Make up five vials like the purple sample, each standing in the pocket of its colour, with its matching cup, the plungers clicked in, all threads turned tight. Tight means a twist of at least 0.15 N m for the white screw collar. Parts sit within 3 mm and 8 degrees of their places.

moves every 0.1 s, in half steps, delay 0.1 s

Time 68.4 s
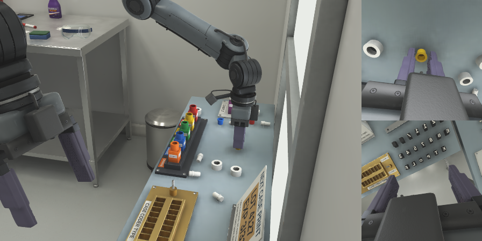C527 R461581350530594483450500413094e374548413 L544642488500600500476500403020e476545522

hold
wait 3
L500486500
L498466499
L492440503e477506509
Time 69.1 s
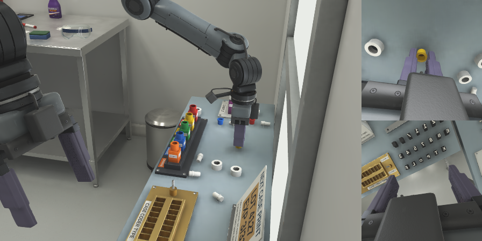C527 R461581350530594483450500413094e374548413 L544640488500600500476500403020e475546522

L482420509
L463420524
L441432535
L425450544e403518452
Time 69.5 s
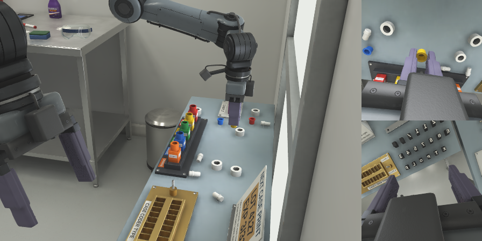C527 R461581350530594483450500413094e374549413 L538624491501600500476500403020e466548522

L415466550e391514436
L408482551e389504449
L410494552e395492477
L421508547e415486516
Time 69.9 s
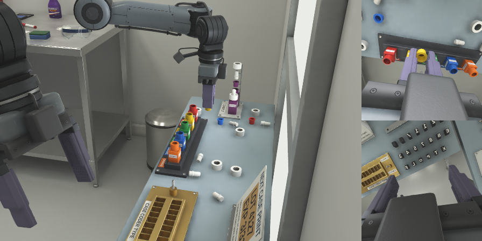C527 R461581350530594483450500413094e374549413 L519617502500600500476500403020e443551511

L438520537e439482552
L467524521
L490524506
L500514500
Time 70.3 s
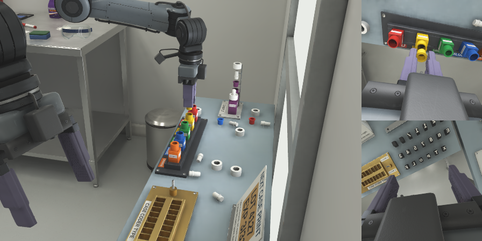C527 R461581350530594483450500413094e374549413 L508622509500600500476500403020e430547522

hold
hold
L500506500
L500512500
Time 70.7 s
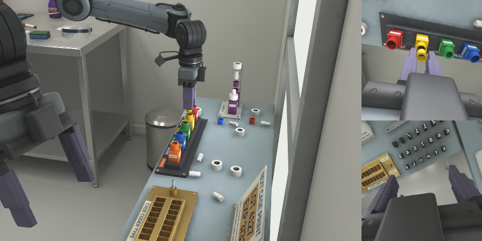C527 R461581350530594483450500413094e374549413 L508622509500600500476500403020e430547522

L499512502500496500500
L500510500500492500500
L499508497500480500500
L500506500500468500500
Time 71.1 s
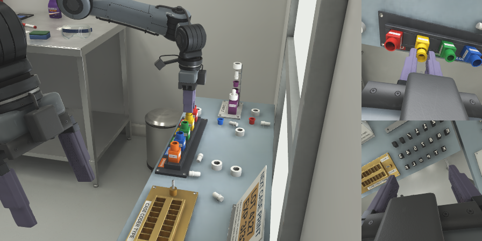C527 R461581350530594483450500413094e374549413 L508625509500600500481500402020e430546525

L500506500500462500500
L500506500500462500500
L500506500500462500500
L498506499498462499500
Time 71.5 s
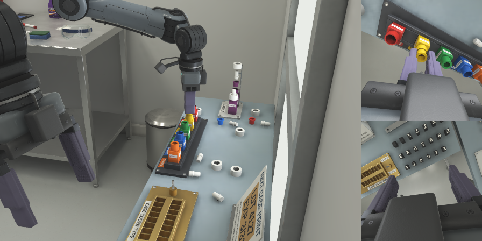C527 R461581350530594483450500413094e374549413 L508625509500600500513500401019e427547520

L498506499498466499500
L498506499500474500510
L498506499500484500500
hold
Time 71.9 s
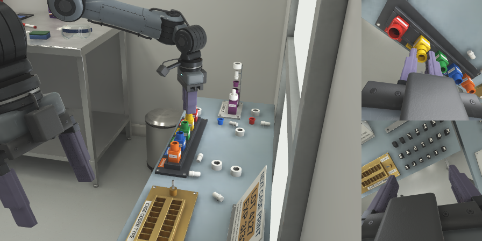C527 R461581350530594483450500413094e374549413 L508626509500600500531500405019e426547518

hold
L502500501
L503488499
L499478497
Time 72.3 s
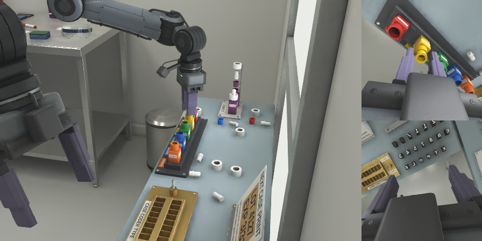C527 R461581350530594483450500413094e374549413 L508625509500600500532499405029e425547517

L498484499
hold
hold
L499500502500500500483
hold
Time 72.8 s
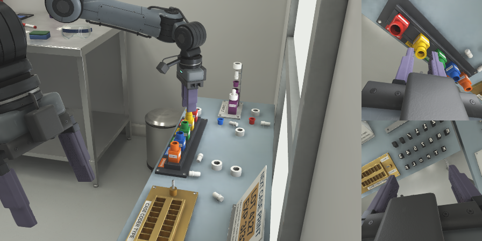C527 R461581350530594483450500413094e374549413 L508623509500600499532499405029e425547515

hold
hold
hold
hold
L500502500
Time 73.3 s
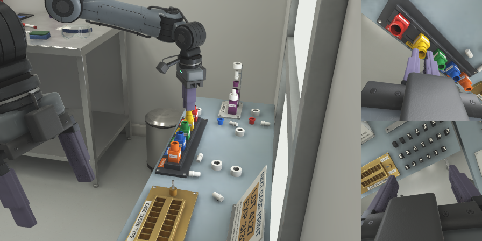C527 R461581350530594483450500413094e374549413 L508623509500600499532499405012e425547515

L500506500
L500512500
L500518500
L498520499
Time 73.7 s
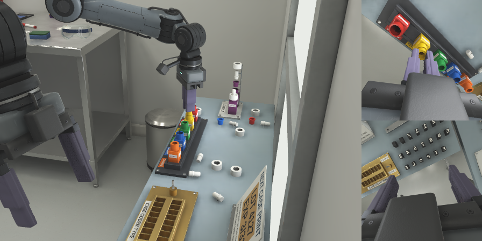C527 R461581350530594483450500413094e374548413 L508625509500600500532499405012e425546517

L498526499
L496530498
L496528498
L496522500
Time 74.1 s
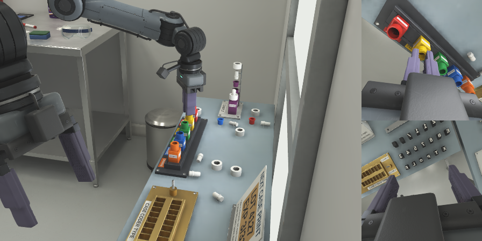C527 R461581350530594483450500413094e374548413 L508628509501600500532499405012e426546519

hold
L496524500
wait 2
L500504500500500500521
L505486503500504500500
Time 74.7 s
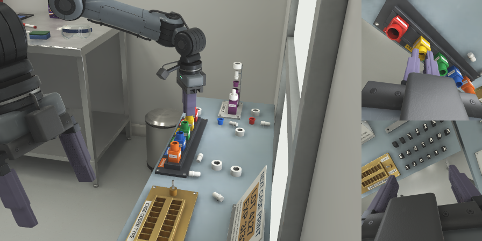C527 R461581350530594483450500413094e374548413 L508628509501600500532499405013e426546519

L526474516500512500500
L550472530500520500500e546514477
L567486544500532500500e574514496
L578502554500542500500
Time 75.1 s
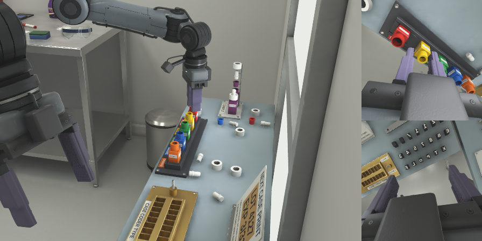C527 R461581350530594483450500413094e374549413 L514624512500600500524499403034e431548515

L582520554500546500500
L576536549500546500500
L553550537500538500500
L529558522500526500500
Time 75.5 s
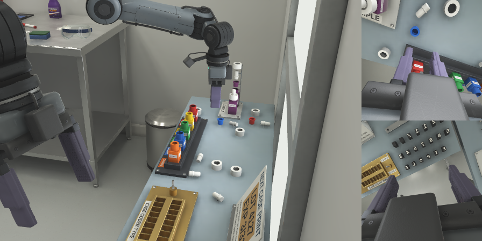C527 R461581350530594483450500413094e374548413 L531628524500600499490499401034e451549525

L509552509500514500500
L502536501501506498500
L500520500
hold
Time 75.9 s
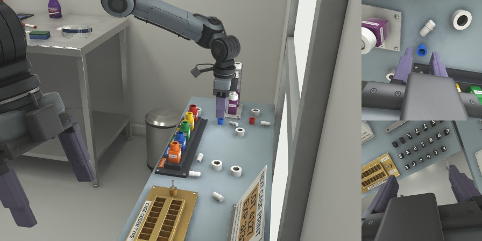C527 R461581350530594483450500413094e374548413 L535638527500600500476500403034e458546533

L500500500500500500500
hold
hold
L498508499
L498516499
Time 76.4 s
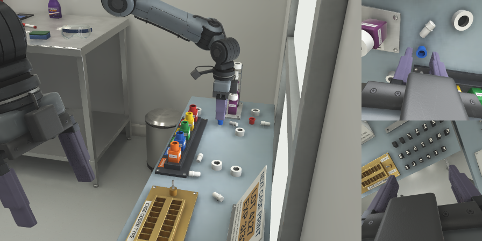C527 R461581350530594483450500413094e374548413 L535639527500600500476500403034e458546533

L500516500
L500512500
L500508500
hold
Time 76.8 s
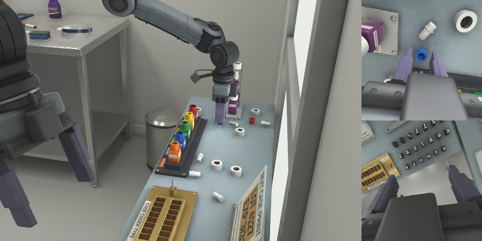C527 R461581350530594483450500413094e374548413 L535642527500600500476500403034e459546534

hold
L500500500500500500482
hold
hold
hold
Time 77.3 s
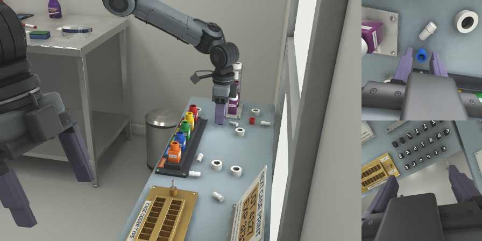C527 R461581350530594483450500413094e374548413 L534643527500600500476500403022e459546534

hold
hold
hold
L501500498
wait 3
L500484500
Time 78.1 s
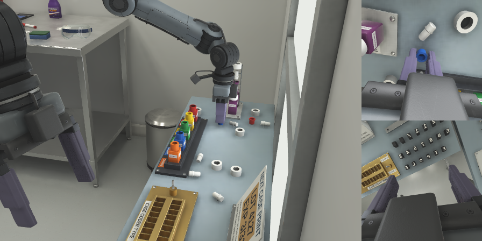C527 R461581350530594483450500413094e374548413 L535643527500600500476500403020e460546533

L499464497
L494442490
L484426478
L469428457
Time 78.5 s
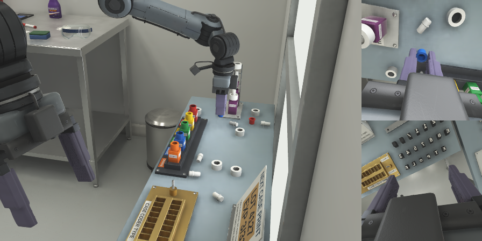C527 R461581350530594483450500413094e374548413 L534633525500600500476500403020e456547532

L454438437
L443452423
L440464417
L437476413
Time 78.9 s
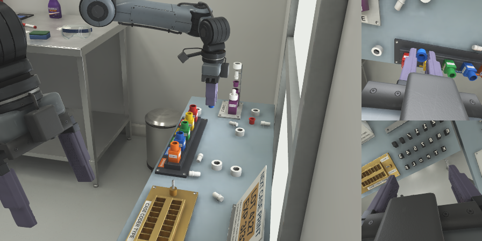C527 R461581350530594483450500413094e374548413 L522619508500600500476500403020e442550515

L435486412
L435494412
L438502411
L442512420
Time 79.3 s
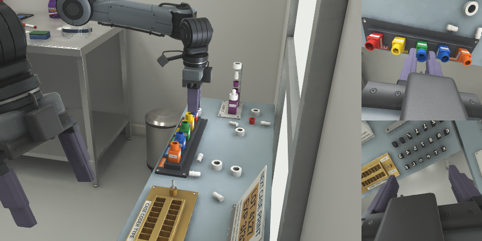C527 R461581350530594483450500413094e374548413 L508617488500600500476500403020e431548517

L453520435
L473524461
L490524488
L498514499e515500515
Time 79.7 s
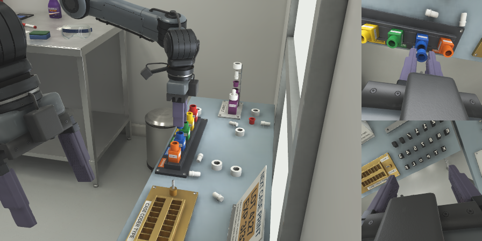C527 R461581350530594483450500413094e374548413 L501622479500600500476500403020e433546527

L500504500
hold
hold
L499506502
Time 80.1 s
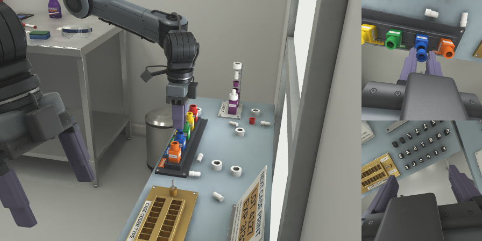C527 R461581350530594483450500413094e374549413 L501622479500600500476500403020e434547528

L499512502
L501512503500504500500
L502510501500508500500
L500508500500520500500
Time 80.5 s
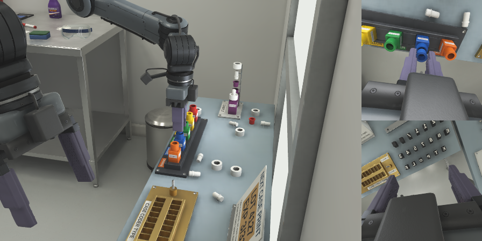C527 R461581350530594483450500413094e374549413 L501625480500600500474500403020e436546530

L500506500500532500500
L500506500500538500500
L499506497500538500500
L498506499499538502500
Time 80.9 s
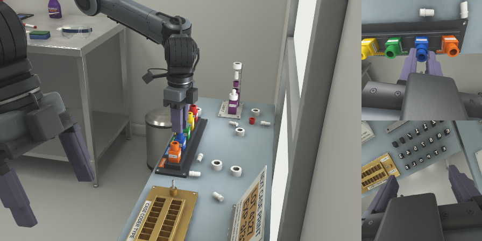C527 R461581350530594483450500413094e374548413 L501626480500600500452500412020e440546533

L497508501499538502500
L497508501500534500500
L497508501500528500510
L497508501502516501508
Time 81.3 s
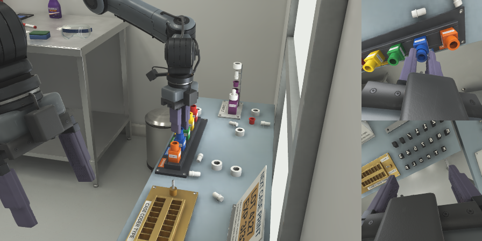C527 R461581350530594483450500413094e374548413 L501626480500600500431500428021e445545536

L497506501502506501500
hold
hold
hold
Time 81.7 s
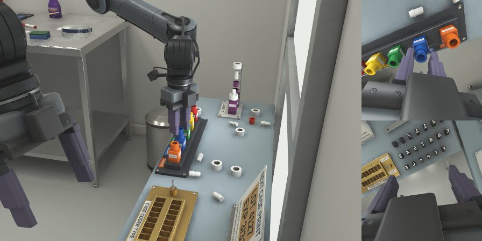C527 R461581350530594483450500413094e374549413 L501627480500600500428500431029e447545537

L501498498
L501488498
L500478500
L500484500
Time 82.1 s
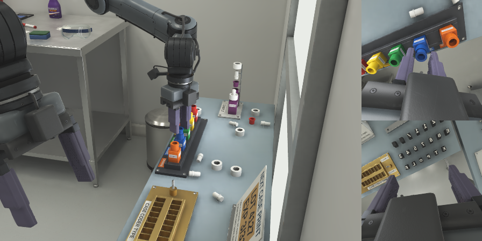C527 R461581350530594483450500413094e374549413 L501624479500600500428500431029e445546535

hold
hold
L499500502500500500484
hold
L500500500
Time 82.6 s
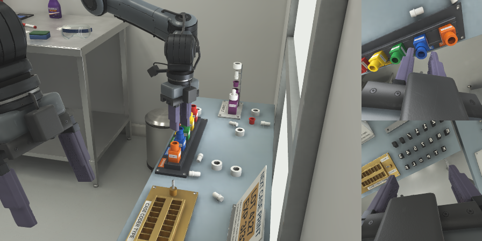C527 R461581350530594483450500413094e374549413 L501623480500600500428500431029e444546534

hold
hold
hold
hold
L500506500
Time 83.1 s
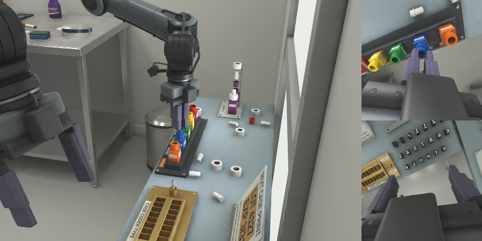C527 R461581350530594483450500413094e374549413 L501623480500600500428500431013e444546534

L500514500
L500518500
L498522499
L497530501
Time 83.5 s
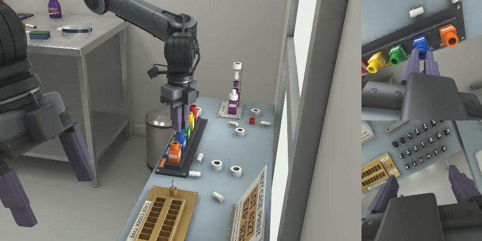C527 R461581350530594483450500413094e374548413 L501625480500600500427500431013e445545536

L497538501
L497542501
L497546501
hold
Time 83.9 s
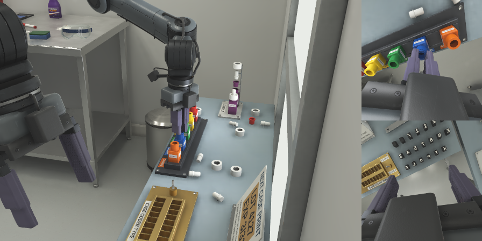C527 R461581350530594483450500413094e374548413 L501628480500600500427500431013e447545538

hold
L499504502500500500521
L506488505e499502493
L527478521500496500500e499504484
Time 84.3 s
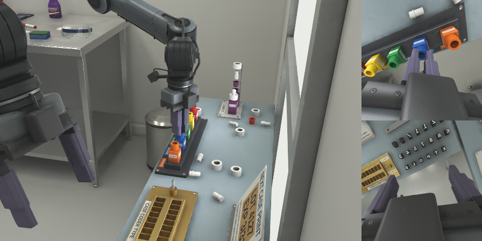C527 R461581350530594483450500413094e374549413 L501627480499600500427500431013e447545537

L550476538500490500500e505506478
L564484549500486500500e517506480
L573490559500484500500
L577496560500480500500
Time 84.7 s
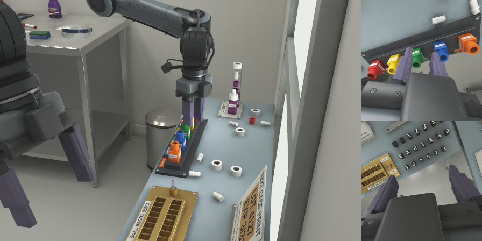C527 R461581350530594483450500413094e374548413 L513623489500600500433500425034e449546534

L577498560500478500500
L576500562500478500500
L576504562502478501500
L578506563503476499500
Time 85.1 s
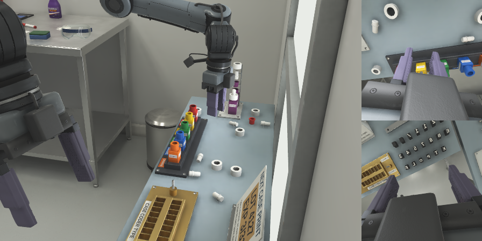C527 R461581350530594483450500413094e374548413 L532623504499600500448499414034e462546533

L577508560501476498500
L575514559500478500500
L575518559500478500500
L575524559501480498500
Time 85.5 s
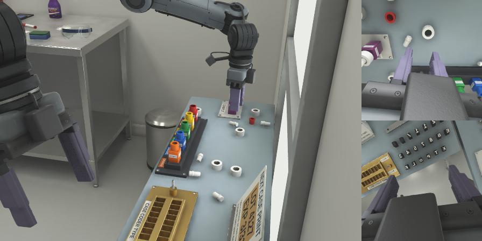C527 R461581350530594483450500413094e374548413 L546626516499600500462499407034e472543534

L568532556501482498500
L551540540501486498500
L533544524501492498500
L512542511500496500500
